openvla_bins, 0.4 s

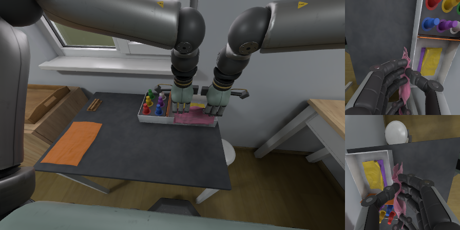R 158 -14 501, 1 56 83, -9 83 -56, 0, tips 0 -15 143, 23 -1 143, 0 2 147, -23 -7 143. L 35 -24 510, 1 56 83, 9 -82 56, 0, tips 0 14 143, 23 1 142, 0 -2 147, -23 7 143. Base. Head 5 48. Camera 570, -1 -67 -75

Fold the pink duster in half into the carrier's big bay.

126 128 128 128 128 128 0 128 128 128 128 128 128 128 128 128 128 128 128 126 128 128 128 128 128 0 128 128 128 128 128 128 128 128 128 128 128 128 128 129 128 128 128
